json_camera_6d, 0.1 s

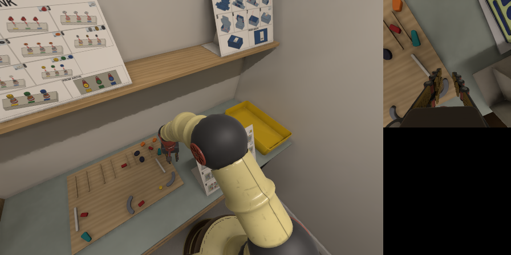R -116 201 868, 0 63 78, 100 -7 5, 29. Base. Camera 904, 0 -64 -77
{"arm": {"position": [-0.116, 0.201, 0.868], "rotation": [-0.085, -0.774, 0.628, 0.996, -0.066, 0.054], "gripper": 0.029}, "base": [0.000, 0.000, 0.000]}

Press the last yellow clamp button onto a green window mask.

{"arm": {"position": [-0.151, 0.247, 0.838], "rotation": [-0.189, -0.757, 0.626, 0.982, -0.145, 0.120], "gripper": 0.029}, "base": [0.000, 0.000, 0.000]}
